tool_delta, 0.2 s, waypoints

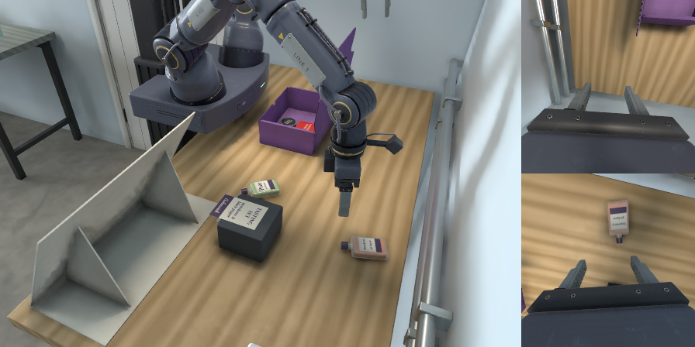R 180 560 622, 6 100 -1, -13 0 -99, 80. L 376 372 1306, 17 98 -8, -90 19 39, 60. Base. Camera 1459, 0 62 78, 100 0 0

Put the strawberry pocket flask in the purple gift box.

R551524519500501500500 L500500500500500500500 B500500500
